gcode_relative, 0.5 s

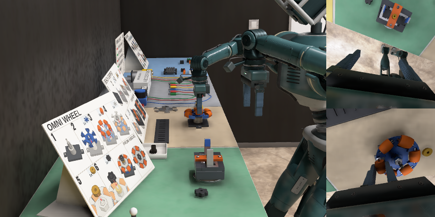R 388 -336 928, 0 0 -100, -13 -99 0, 26. L 339 259 1088, 0 0 -100, 0 -100 0, 110. Base. Camera 778 1640 1454, -11 -96 -25, -99 12 -2

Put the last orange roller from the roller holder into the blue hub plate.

T1 G91 G1 X2.5 Y-0.5 Z-12.3 A-0.5 B-0.1 C0.5 S18.4
